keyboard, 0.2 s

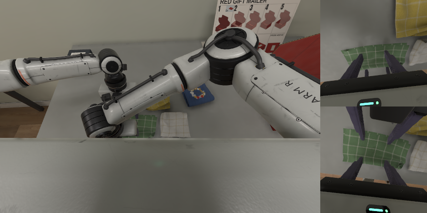R -139 526 151, -1 98 17, 100 0 6, 74. L -147 527 232, 1 96 -26, 100 0 6, 74. Base. Head 0 62. Camera 565, 0 88 47, 100 0 0

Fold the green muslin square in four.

R> f11 L> d1 f11
